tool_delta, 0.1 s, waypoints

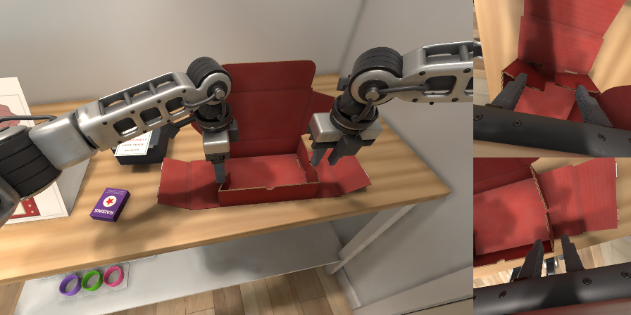R 188 372 318, -2 99 12, 100 1 9, 28. L -40 406 337, 2 100 0, -12 0 99, 77. Base. Head -4 49. Camera 484, 0 75 66, 100 0 0

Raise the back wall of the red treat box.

R526567508505507508483 L504494517499502502501 B500500499 E500499
